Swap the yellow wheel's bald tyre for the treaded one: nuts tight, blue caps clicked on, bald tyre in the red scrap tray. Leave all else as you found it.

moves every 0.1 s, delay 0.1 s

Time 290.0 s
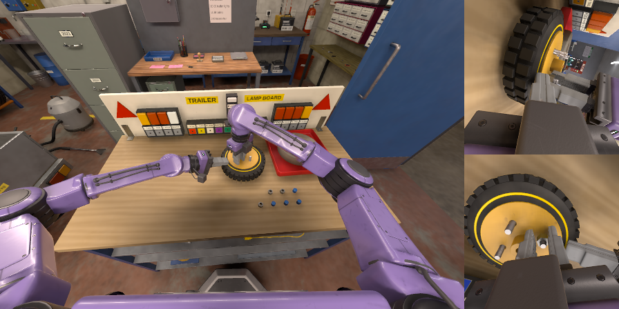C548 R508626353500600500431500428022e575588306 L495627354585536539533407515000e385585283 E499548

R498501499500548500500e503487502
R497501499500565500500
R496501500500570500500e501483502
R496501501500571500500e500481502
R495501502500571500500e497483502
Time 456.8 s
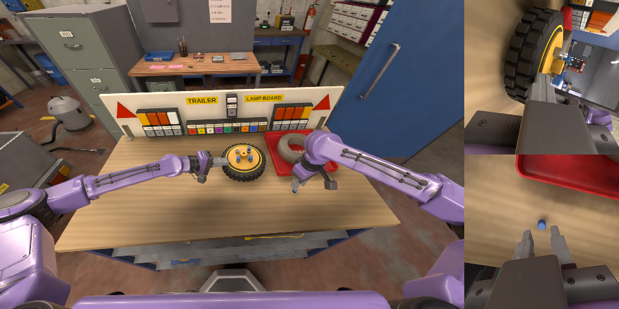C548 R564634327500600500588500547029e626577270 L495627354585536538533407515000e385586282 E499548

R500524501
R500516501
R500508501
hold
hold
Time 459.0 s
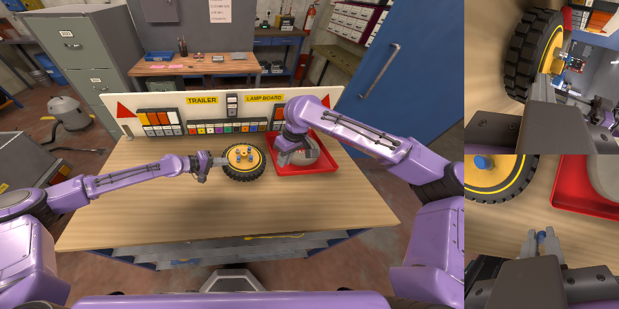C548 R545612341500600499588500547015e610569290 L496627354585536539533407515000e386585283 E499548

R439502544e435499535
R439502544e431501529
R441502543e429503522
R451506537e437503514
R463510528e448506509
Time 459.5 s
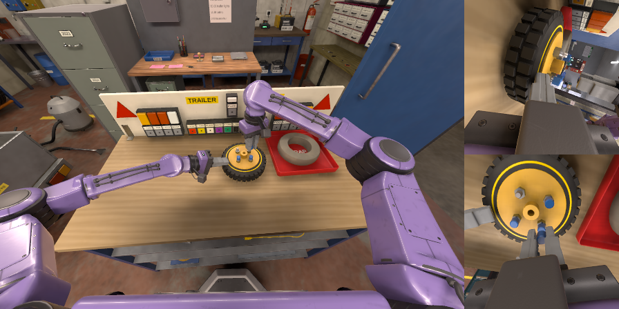C548 R517611360500600499588500547015e579568306 L496627354585536539533407515000e386585283 E499548

R478517517
R490522509
R498522504
R500516502
R500512501
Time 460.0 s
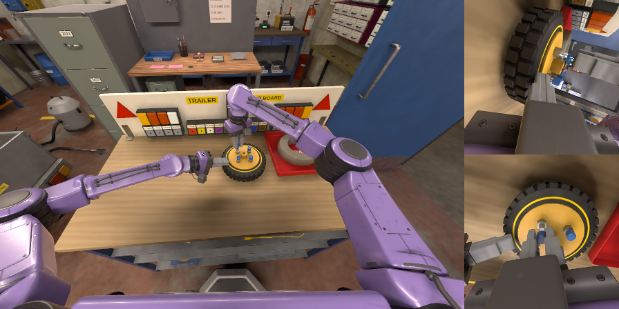C548 R507618367500600500588500547015e565572308 L496627354585536539533407515000e385585282 E499548

R500510501
hold
hold
hold
hold
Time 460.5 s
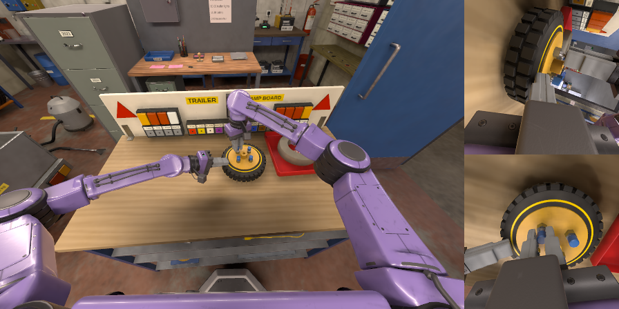C548 R507622367500600500588500547015e566573308 L495627354585536539533407515000e385585283 E499548

R500504501
R500507501
R500510501
R500510501
R500511501
R500514501
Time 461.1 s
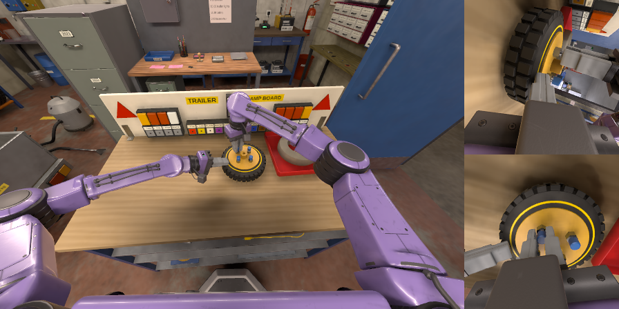C548 R507624368500600500588500547015e566574309 L495627354585536539533407515000e385586283 E499548

hold
hold
R500510501
R500506501e500505500
R500502501e500504500
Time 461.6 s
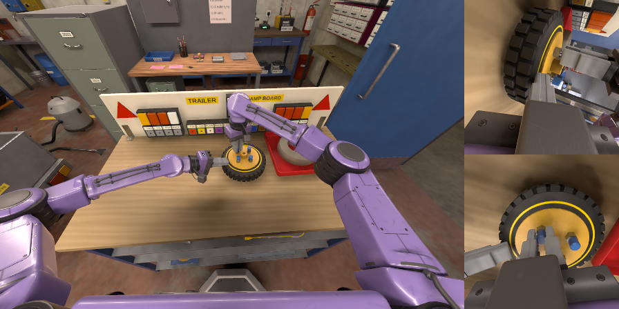C548 R507624368500600501588500547015e566574309 L495627354585536539533407515000e386586283 E499548

R500498501
hold
hold
hold
R500497501500500500511 L500500500
R500496501 L500493500
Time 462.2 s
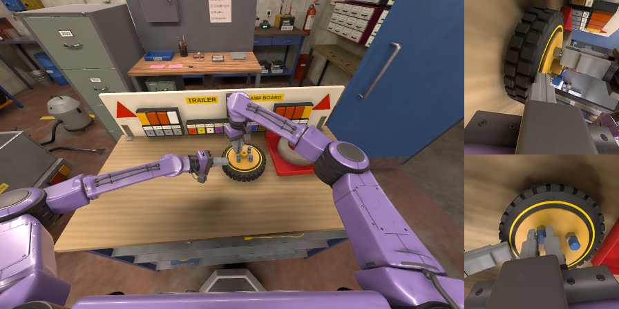C548 R507623367500600500588500547015e566574308 L496627354585536539533407515000e385585282 E499548

R500489500 L498486499
R500482499 L495478497
R502473498 L487472493
R505468497 L481466491e484488481
R514467494e514486498 L480468490e482490480
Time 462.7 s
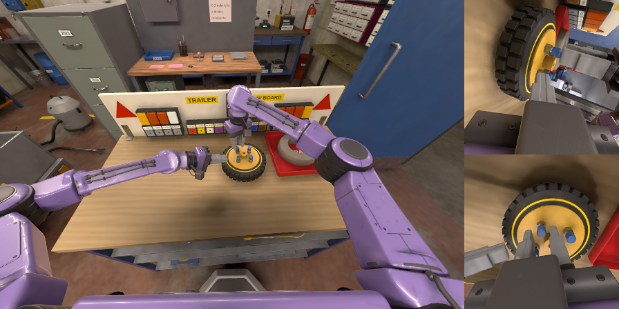C548 R507618367500600500588500547026e565571308 L494621353584537538534407516000e383579281 E499548

R524468490500500500515 L482473491500500500516
R537472485 L484478492
R546474481500500500521 L485479493500501500540
R550476478e551490485 L486480493
R548478477499500500532e547492483 L485480493500500500540
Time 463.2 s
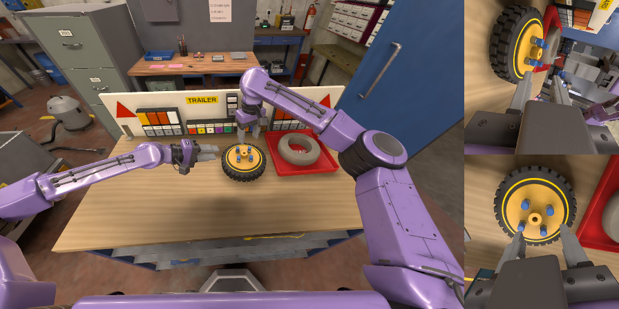C548 R519603362500600501588500547062e579564305 L485607349584538538534407516043e377575272 E499548

R541482480e538495484 L485482493500500500540
R532486485 L486483494500500500522
R519492492 L491489496
hold
hold
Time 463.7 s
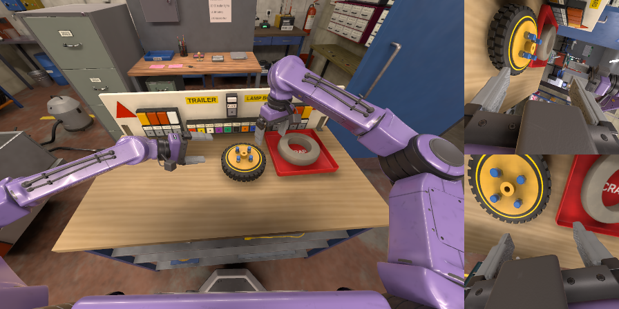C548 R536595354500600500588500547094e595561299 L479599346584538538534407516094e373573265 E499548

R500500500
L500500500
hold
hold
hold
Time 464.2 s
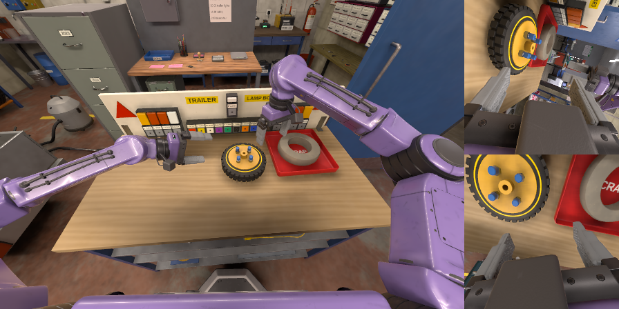C548 R536595354500600500588500547094e596561298 L478599346585538538534407516094e373573265 E499548

hold
hold
hold
R500500499
hold
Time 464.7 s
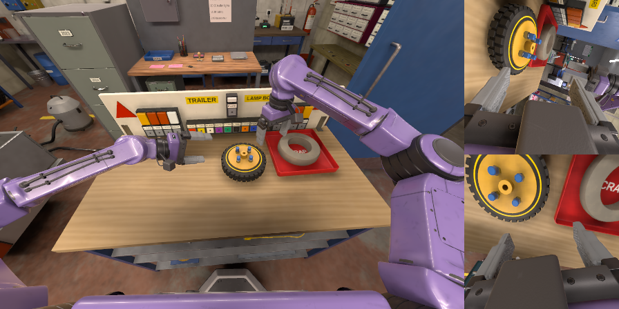C548 R536595354500600500588500547094e596561298 L478599346585538538534407516094e373573265 E499548

R500500499
hold
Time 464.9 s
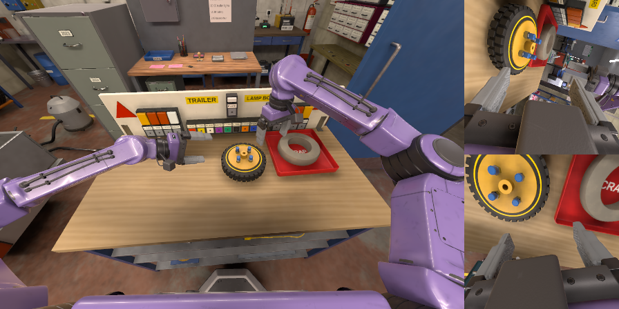C548 R536595354500600500588500547094e596561298 L478599346585538538534407516094e373573265 E499548

hold
hold
hold
hold
hold
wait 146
done
